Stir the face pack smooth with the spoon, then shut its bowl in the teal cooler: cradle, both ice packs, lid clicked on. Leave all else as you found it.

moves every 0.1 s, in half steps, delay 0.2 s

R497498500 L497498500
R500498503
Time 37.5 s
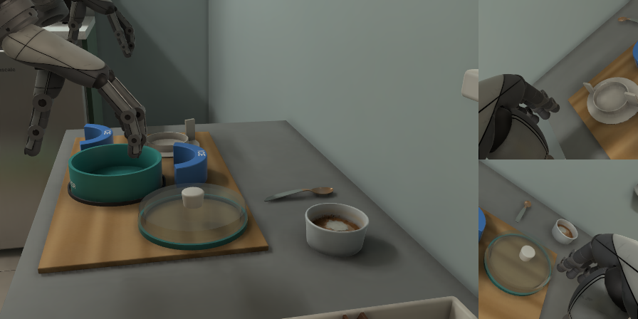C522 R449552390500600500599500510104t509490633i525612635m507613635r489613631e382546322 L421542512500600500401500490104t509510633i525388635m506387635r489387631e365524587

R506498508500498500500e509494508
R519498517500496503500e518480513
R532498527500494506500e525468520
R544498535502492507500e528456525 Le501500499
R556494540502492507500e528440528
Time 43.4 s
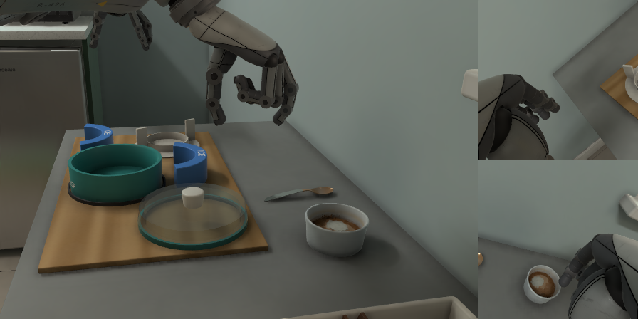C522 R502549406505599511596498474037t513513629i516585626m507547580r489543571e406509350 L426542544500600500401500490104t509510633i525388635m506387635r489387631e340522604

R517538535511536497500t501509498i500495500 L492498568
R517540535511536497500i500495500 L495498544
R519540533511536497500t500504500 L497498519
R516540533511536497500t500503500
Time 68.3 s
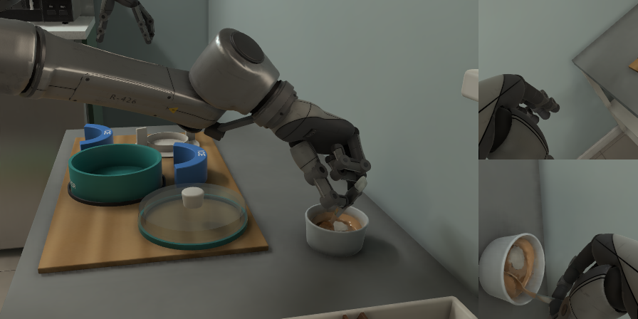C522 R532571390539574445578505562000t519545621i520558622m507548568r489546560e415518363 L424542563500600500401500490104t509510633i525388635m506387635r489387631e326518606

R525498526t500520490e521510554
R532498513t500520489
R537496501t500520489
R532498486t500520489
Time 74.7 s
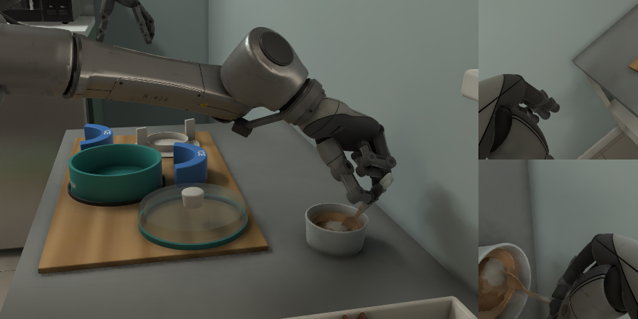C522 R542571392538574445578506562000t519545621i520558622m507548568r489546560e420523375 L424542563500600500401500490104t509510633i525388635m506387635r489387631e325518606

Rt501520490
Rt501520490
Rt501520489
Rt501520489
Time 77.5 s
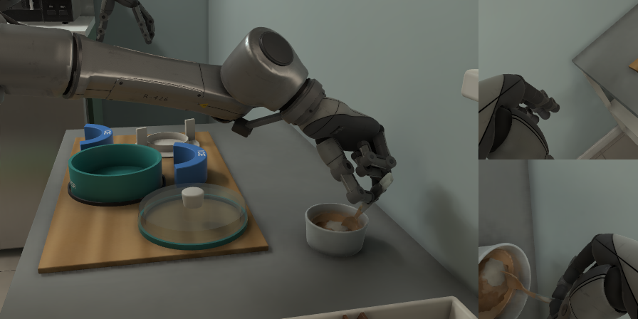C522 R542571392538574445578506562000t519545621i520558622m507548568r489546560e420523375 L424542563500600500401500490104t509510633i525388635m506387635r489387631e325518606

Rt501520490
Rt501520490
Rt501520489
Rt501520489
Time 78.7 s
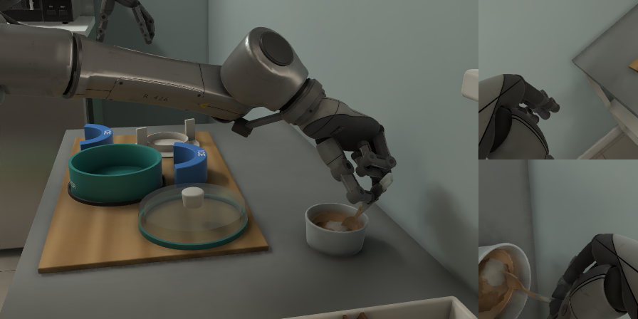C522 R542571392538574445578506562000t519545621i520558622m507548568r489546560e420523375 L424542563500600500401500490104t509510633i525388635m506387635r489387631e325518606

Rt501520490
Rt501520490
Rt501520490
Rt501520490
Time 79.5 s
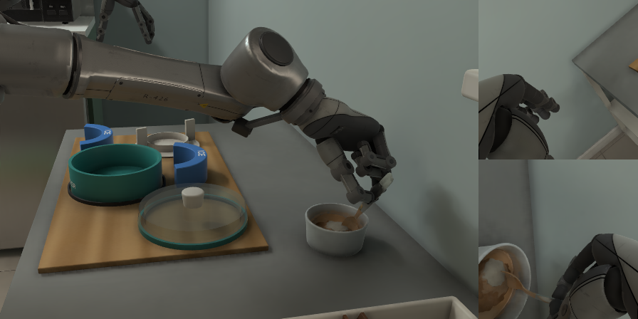C522 R542571392538574445578506562000t519545621i520558622m507548568r489546560e420523375 L424542563500600500401500490104t509510633i525388635m506387635r489387631e325518606

Rt501520490
Rt501520490
Rt501520490
Rt501520489
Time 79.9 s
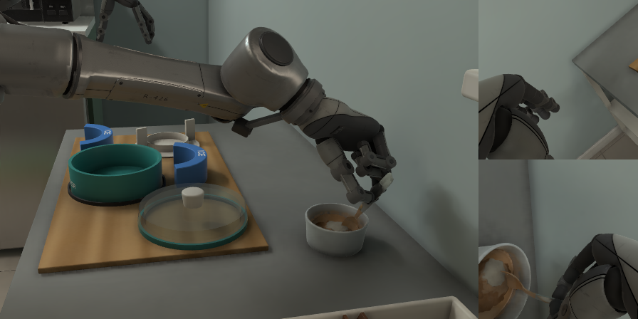C522 R542571392538574445578506562000t519545621i520558622m507548568r489546560e420523375 L424542563500600500401500490104t509510633i525388635m506387635r489387631e325518606

R496498510t501520489
R496496526t501520490e507500525
R484496529t501520490e501488511
R467496519t501520490e493484481
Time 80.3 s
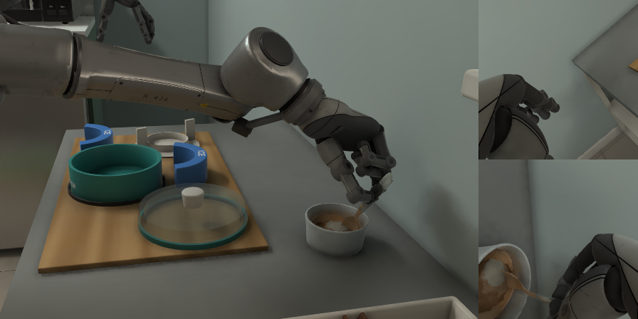C522 R542571394538574445578506562000t519545621i520558622m507548568r489546560e421523377 L424542563500600500401500490104t509510633i525388635m506387635r489387631e325518606

R459500501t501520490e487484461
R462498485t501520490 L497496497
R469498475t501520489
R473500467t501520489
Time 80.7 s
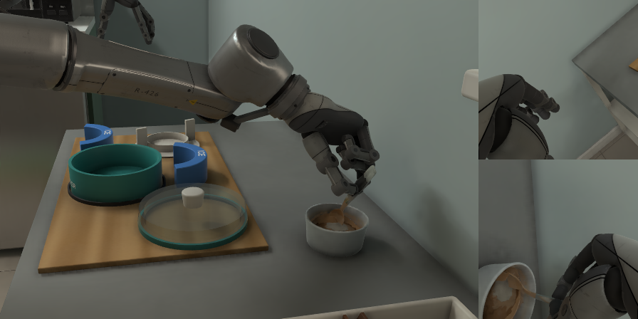C522 R536571397539573444578505562000t519545621i520558622m507548568r489546560e418518370 L424542563500600500401500490104t509510633i525388635m506387635r489387631e325518606

R487500464t501520490
R504500460t501520490
R521498468t501520490
R533498479t501520490
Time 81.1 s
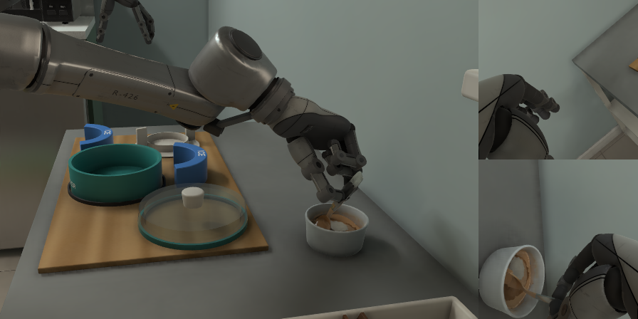C522 R532571390539574445578505562000t519545621i520558622m507548568r489546560e415518363 L423542563500600500401500490104t509510633i525388635m506387635r489387631e325518606

R535498497t501520490
R530498511t501520490
R525498523t501520489
R521498530t501520489
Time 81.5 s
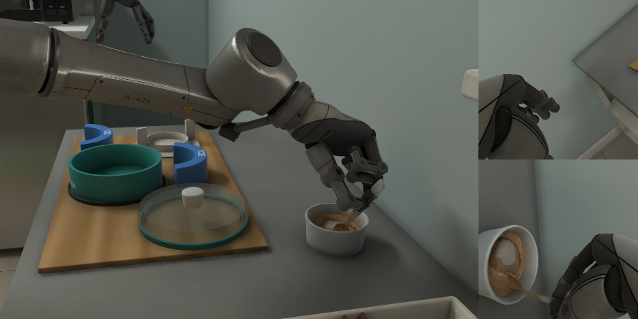C522 R539571387538574445578506562000t519545621i520558622m507548568r489546560e419521371 L424542563500600500401500490104t509510633i525388635m506387635r489387631e325518606

R509498535t501520490
R491496537t501520490e502496521
R473496530t501520490e495482493
R463496515t501520490e489480471
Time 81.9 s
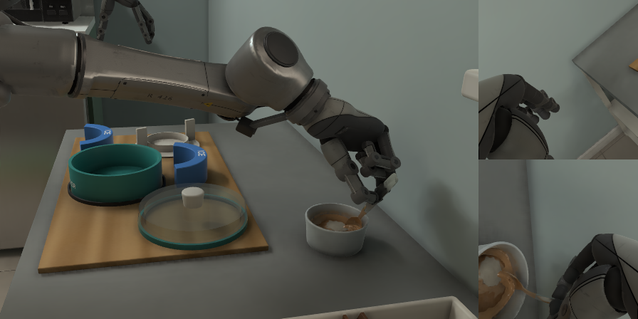C522 R543571394538574445578506562000t519545621i520558622m507548568r489546560e421523378 L424542563500600500401500490104t509510633i525388635m506387635r489387631e325518606

R459498498t501520490e487480461
R461500486t501520490
R468500476t501520489
R473500467t501520489
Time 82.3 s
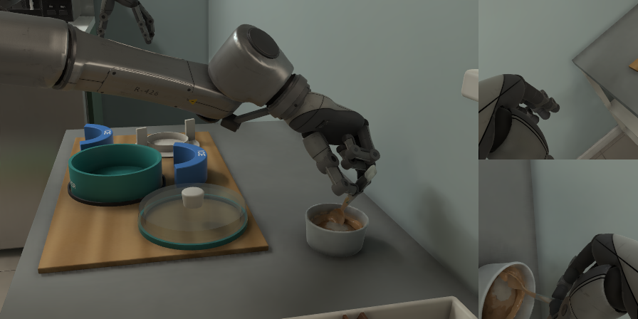C522 R536571397539573444578505562000t519545621i520558622m507548568r489546560e418518370 L424542563500600500401500490104t509510633i525388635m506387635r489387631e325518606

R487500461t501520490
R505498459t501520490
R521498468t501520490
R532498480t501520490
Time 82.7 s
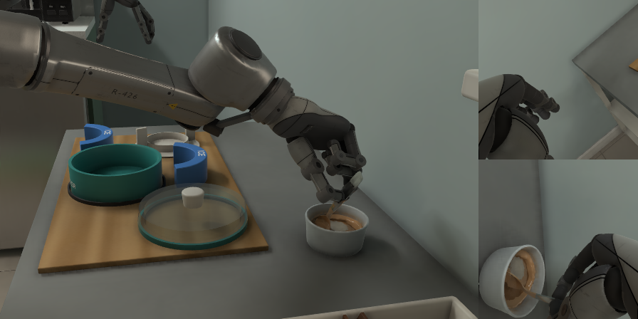C522 R532571390539574445578505562000t519545621i520558622m507548568r489546560e415517363 L423542563500600500401500490104t509510633i525388635m506387635r489387631e325518606

R534498498t501520490
R532498513t501520490
R527498524t501520490
R521498530t501520490
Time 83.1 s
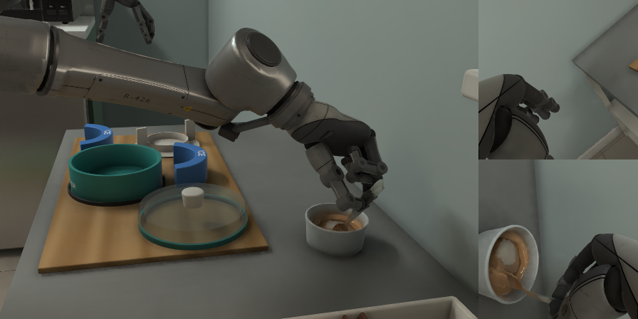C522 R539571387538574445578506562000t519545621i520558622m507548568r489546560e419521371 L424542563500600500401500490104t509510633i525388635m506387635r489387631e325518606

R507498534t501520490
R490498534t501520490
R475498528t501520490e496480496
R463498515t501520489e490474475
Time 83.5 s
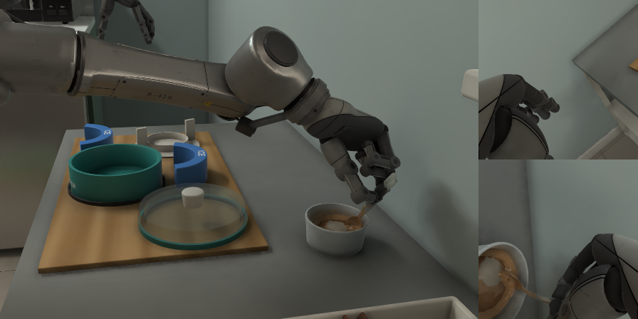C522 R543571394538574445578506562000t519545621i520558622m507548568r489546560e421523378 L424542563500600500401500490104t509510633i525388635m506387635r489387631e325518606

R459496501t501520489
R461500486t501520490
R469500475t501520490
R474498466t501520490
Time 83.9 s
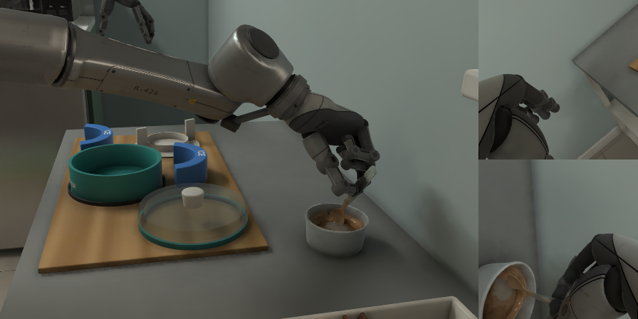C522 R536571397539574444578505562000t519545621i520558622m507548568r489546560e418517370 L423542563500600500401500490104t509510633i525388635m506387635r489387631e325518606

R487498461t501520490
R504498460t501520490
R520500469t501520490
R533498481t501520490
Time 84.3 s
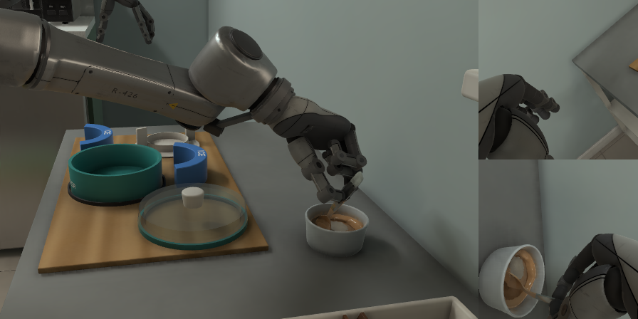C522 R532571390539574445578505562000t519545621i520558622m507548568r489546560e415516364 L423542563500600500401500490104t509510633i525388635m506387635r489387631e325518606

R535498497t501520490
R532498513t501520490
R527496524t501520490
R521496530t501520490
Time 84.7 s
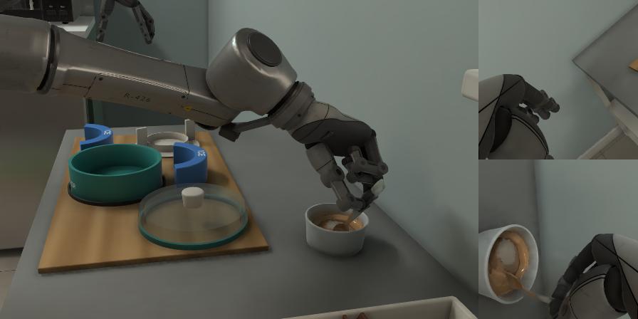C522 R539571387538574445578506562000t519545621i520558622m507548568r489546560e419521371 L424542563500600500401500490104t509510633i525388635m506387635r489387631e325518606

R507498534t501520490
R489500536t501520490e504496520
R475498528t501520490
R463496515t502520490
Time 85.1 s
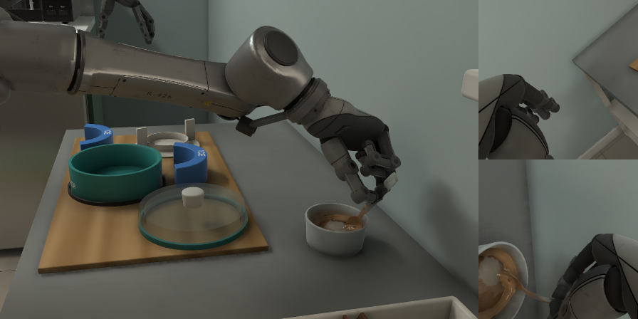C522 R543571394538574445578506562000t519545621i520558622m507548568r489546560e421522378 L424542563500600500401500490104t509510633i525388635m506387635r489387631e325518606

R459498501t502520490
R461500486t502520490
R469500475t502520490
R474498466t502520490
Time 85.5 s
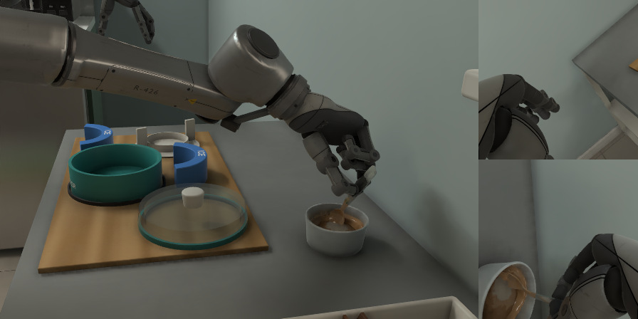C522 R536571397539574444578506562000t519545621i520558622m507548568r489546560e418517370 L424542563500600500401500490104t509510633i525388635m506387635r489387631e325518606

R487498461t502520490
R504498460t502520490
R520500469t502520490
R532498480t502520490
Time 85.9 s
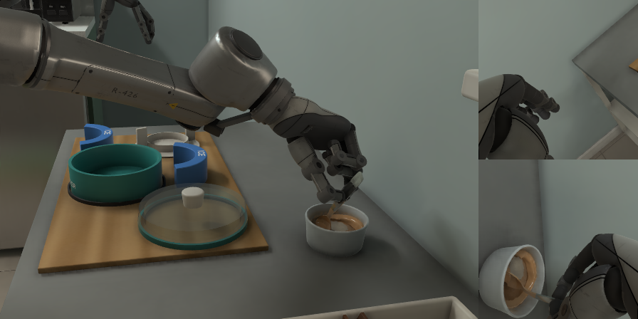C522 R532571390539574445578505562000t519545621i520558622m507548568r489546560e415516364 L423542563500600500401500490104t509510633i525388635m506387635r489387631e325518606

R535498497t502520490e522522550
R533498511t502520490e523522558
R524498524t502520490e520522556
R513498531t502520490e517518547
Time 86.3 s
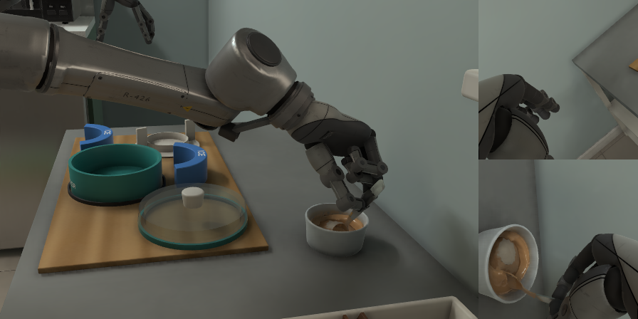C522 R539571387538574445578506562000t519545621i520558622m507548568r489546560e419520372 L424542563500600500401500490104t509510633i525388635m506387635r489387631e325518606

R505496524t502520490
Rt502520490
Rt502520490
Rt502520490
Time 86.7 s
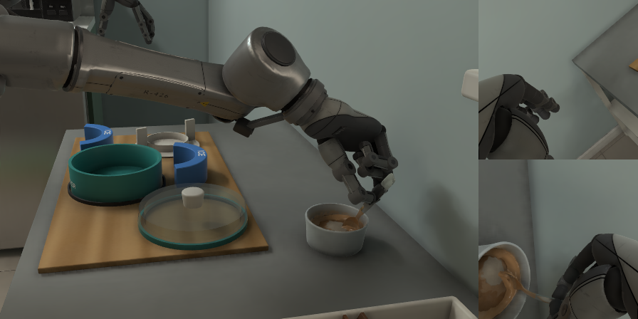C522 R543571392538574445578506562000t519545621i520558622m507548568r489546560e420521378 L424542563500600500401500490104t509510633i525388635m506387635r489387631e325518606

Rt502520490
Rt502520490
Rt502520490
Rt502520490
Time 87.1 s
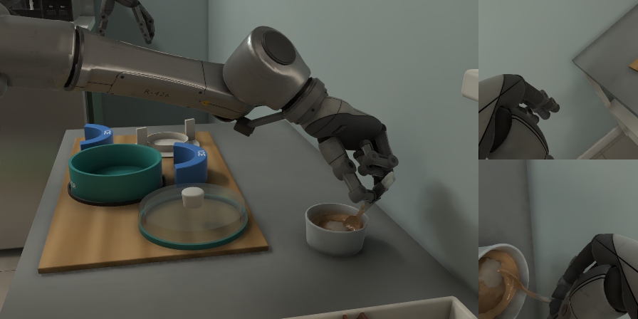C522 R543571393538574445578506562000t519545621i520558622m507548568r489546560e420521378 L424542563500600500401500490104t509510633i525388635m506387635r489387631e325518606

R496498499t502520490
Rt502520489
Rt502520489
Rt502520490
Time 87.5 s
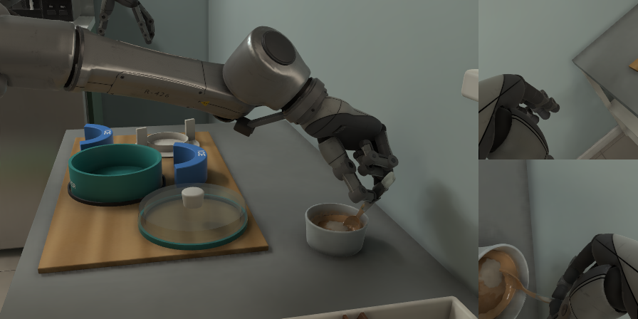C522 R543571393538574445578506562000t519545621i520558622m507548568r489546560e420521377 L424542563500600500401500490104t509510633i525388635m506387635r489387631e325518606

Rt502520490
Rt502520490
Rt502520490
Rt502520490
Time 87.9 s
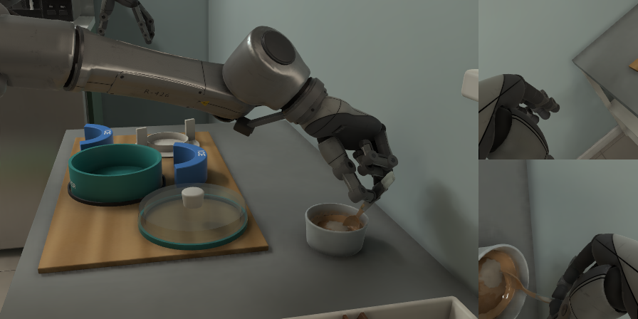C522 R542571393538574445578506562000t519545621i520558622m507548568r489546560e420521377 L424542563500600500401500490104t509510633i525388635m506387635r489387631e325518606

Rt502520490
Rt502520490
Rt502520490
Rt502520490
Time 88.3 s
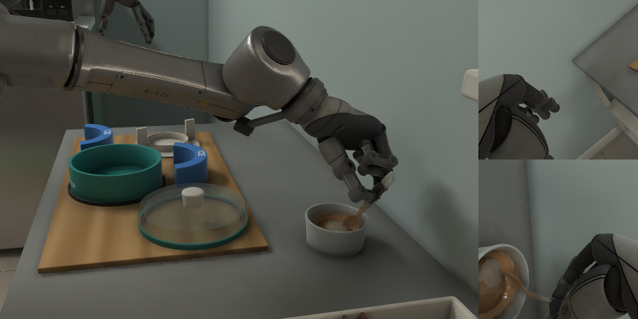C522 R542571393538574445578506562000t519545621i520558622m507548568r489546560e420521377 L424542563500600500401500490104t509510633i525388635m506387635r489387631e325518606

Rt502520490
Rt502520490
Rt502520490
Rt502520490
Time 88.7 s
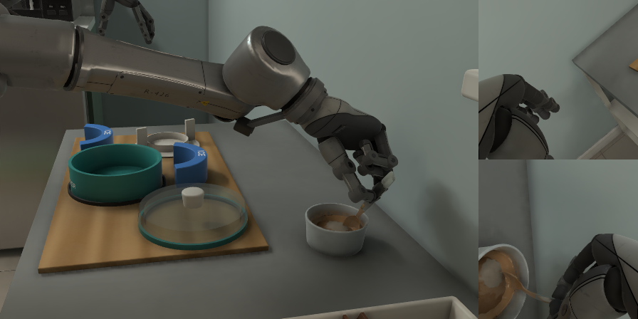C522 R542571393538574445578506562000t519545621i520558622m507548568r489546560e420521377 L424542563500600500401500490104t509510633i525388635m506387635r489387631e325518606

Rt502520489
Rt502520489
Rt502520490
Rt502520490
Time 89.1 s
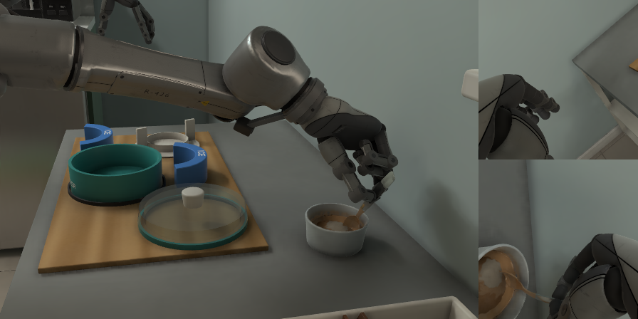C522 R542571393538574445578506562000t519545621i520558622m507548568r489546560e420521377 L424542563500600500401500490104t509510633i525388635m506387635r489387631e325518606

Rt502520490
Rt502520490
Rt502520490
Rt502520490
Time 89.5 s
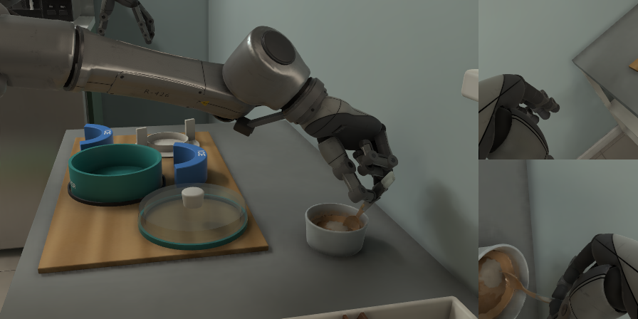C522 R542571393538574445578506562000t519545621i520558622m507548568r489546560e420521377 L424542563500600500401500490104t509510633i525388635m506387635r489387631e325518606

Rt502520490
Rt502520490
Rt502520490
Rt502520490
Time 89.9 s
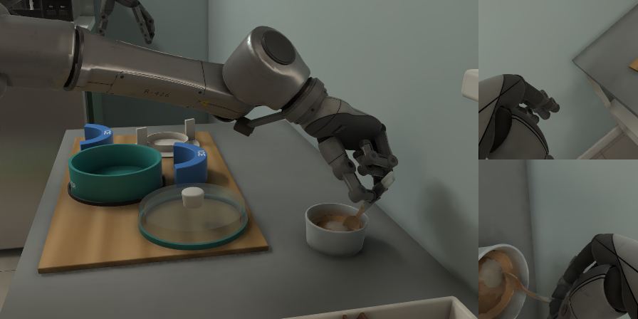C522 R542571393538574445578506562000t519545621i520558622m507548568r489546560e420521377 L424542563500600500401500490104t509510633i525388635m506387635r489387631e325518606

Rt502520490
Rt502520489
Rt502520489
Rt502520490
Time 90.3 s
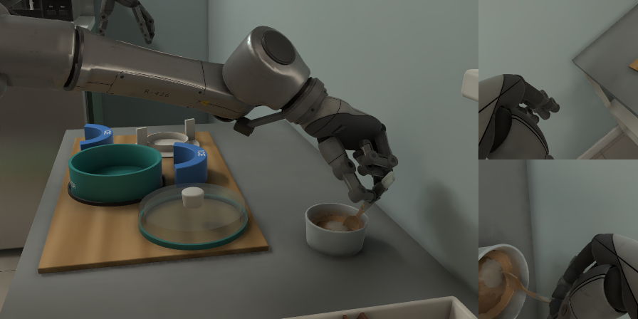C522 R542571393538574445578506562000t519545621i520558622m507548568r489546560e420521377 L424542563500600500401500490104t509510633i525388635m506387635r489387631e325518606

Rt502520490
Rt502520490
Rt502520490
Rt502520490
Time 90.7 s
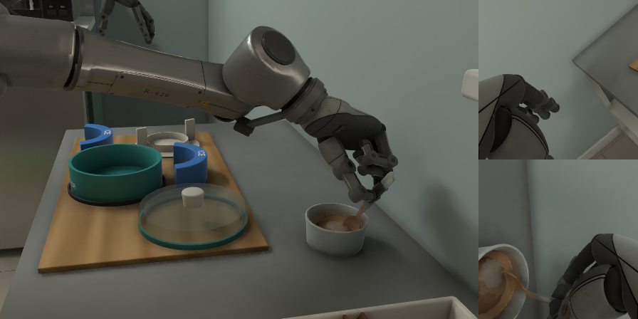C522 R542571393538574445578506562000t519545621i520558622m507548568r489546560e420521377 L424542563500600500401500490104t509510633i525388635m506387635r489387631e325518606

Rt502520490
Rt502520490
Rt502520490
Rt502520490
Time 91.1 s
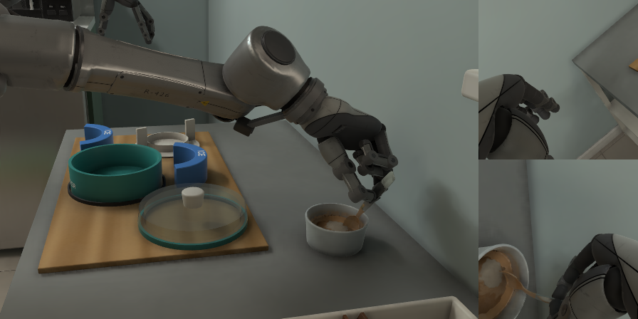C522 R542571393538574445578506562000t519545621i520558622m507548568r489546560e420521377 L424542563500600500401500490104t509510633i525388635m506387635r489387631e325518606

Rt502520490
Rt502520490
Rt502520490
Rt502520490
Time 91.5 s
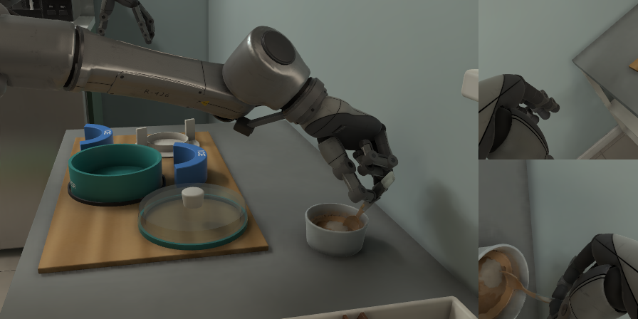C522 R542571393538574445578506562000t519545621i520558622m507548568r489546560e420521377 L424542563500600500401500490104t509510633i525388635m506387635r489387631e325518606

Rt502520490
Rt502520490
Rt502520490
Rt502520490
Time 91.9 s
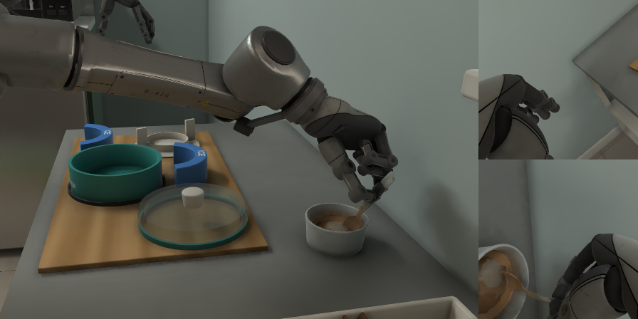C522 R542571393538574445578506562000t519545621i520558622m507548568r489546560e420521377 L424542563500600500401500490104t509510633i525388635m506387635r489387631e325518606

Rt502520490
Rt502520490
Rt502520490
R497500492t502520490
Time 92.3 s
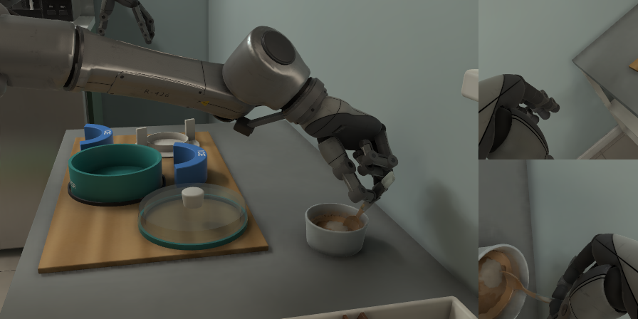C522 R542571393538574445578506562000t519545621i520558622m507548568r489546560e420521377 L424542563500600500401500490104t509510633i525388635m506387635r489387631e325518606

R495502485t502520490
R484500485t502520490
R473498491t502520490
R466498502t502520490
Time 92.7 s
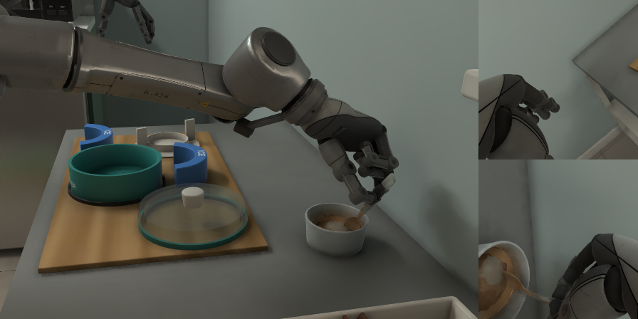C522 R542571391538574445578506562000t519545621i520558622m507548568r489546560e420521375 L424542563500600500401500490104t509510633i525388635m506387635r489387631e325518606

R467500510t502520490
R474500520t502520490
R482498526t502520490
R495498523t502520490
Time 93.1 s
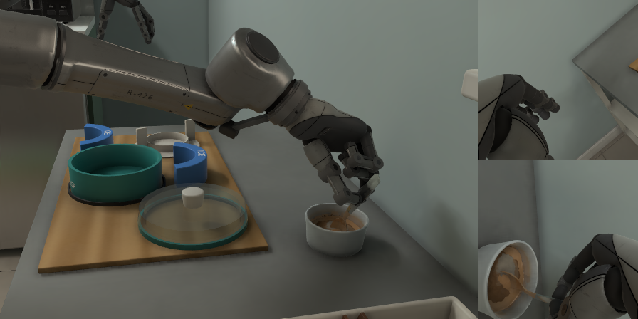C522 R536571392539574444578506562000t519545621i520558622m507548568r489546560e417517369 L423542563500600500401500490104t509510633i525388635m506387635r489387631e325518606

R505498515t502520490
R513498506t502520490
R514498502t502520490
R514498488t502520490
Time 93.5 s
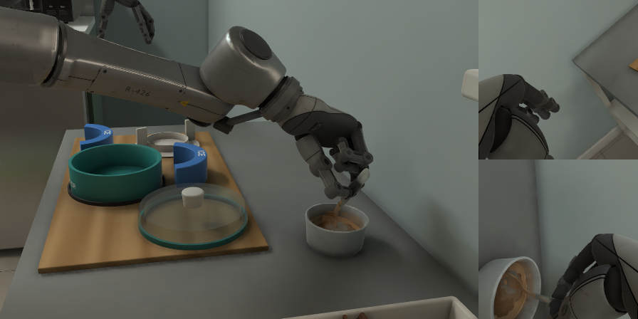C522 R536571397538574445578506562000t519545621i520558622m507548568r489546560e418518372 L424542563500600500401500490104t509510633i525388635m506387635r489387631e325518606

R510498477t502520490e505508512
R500498467t502520490
R491498465t502520490
R480498468t502520490
